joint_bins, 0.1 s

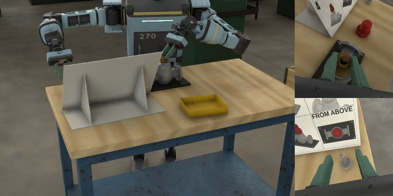R joints 118 76 -87 90 -79 40 -15, 637 -456 131, 71 31 -63, 40 -92 -1, 46. L joints 98 34 -61 128 58 -72 -148, 479 10 150, 44 -61 -66, -81 -58 0, 25. Torso joints 354. Base. Camera 2358 -181 807, -90 5 -42, 6 100 -1

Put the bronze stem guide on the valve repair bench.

128 128 128 128 128 128 128 106 134 126 131 126 135 124 129 0 128 128 128 128
